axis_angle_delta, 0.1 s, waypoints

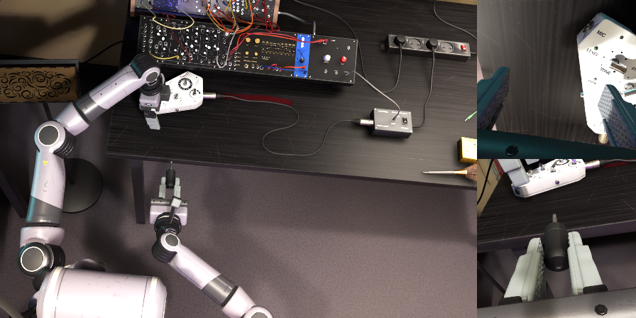R 431 227 819, 64 70 -32, 73 -68 -1, 27. L 547 420 830, 10 -12 -99, 77 63 0, 94. Camera 16 -229 2347, 36 23 -90, 73 -67 12

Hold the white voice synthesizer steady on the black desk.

right position: 0.0 0.0 0.0; rotation: 0.78 -0.54 -0.33 0.2; gripper: 0.0
left position: 2.3 4.7 -0.5; rotation: 0.04 0.05 1.00 27.7
